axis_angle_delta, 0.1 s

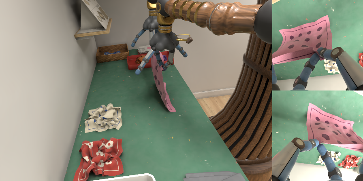R 587 -92 277, 5 13 -99, 42 90 14, 0, tips 0 -9 178, 140 0 161, 0 11 178, -140 0 161. L 583 145 259, 6 -13 -99, -45 88 -14, 0, tips 0 12 180, 146 0 157, 0 -5 172, -146 0 157. Base. Camera 731 965 644, 0 -85 -52, -99 7 -10

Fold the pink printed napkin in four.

right position: 1.6 0.0 -1.0; rotation: 0.00 -0.99 -0.17 0.2; gripper: 0.0; thumb: 0.0 0.4 -0.2; index: 0.0 0.0 0.0; middle: 0.0 -1.1 -0.7; ring: 0.0 0.0 0.0
left position: 1.6 0.0 -1.0; rotation: 0.07 -0.93 0.35 0.3; thumb: 0.0 -0.9 -0.5; middle: 0.0 1.3 -0.9
base: 0.0 0.0 0.0
